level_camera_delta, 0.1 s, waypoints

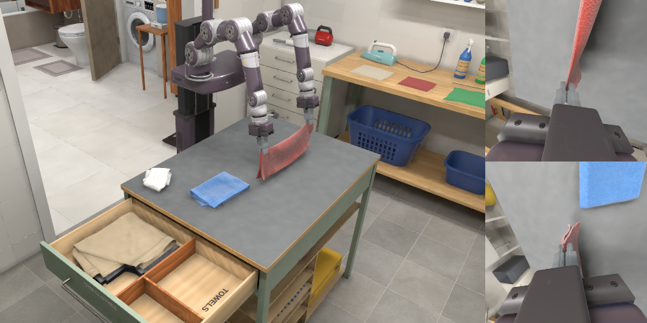R 126 905 1558, 17 96 -20, -77 26 59, 5. L 355 903 1844, 18 96 -21, -76 27 59, 5. Base. Camera 1911, 2 52 85, 100 -4 0

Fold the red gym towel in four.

R499500501500500500501 L499500500500501500501 B500500500
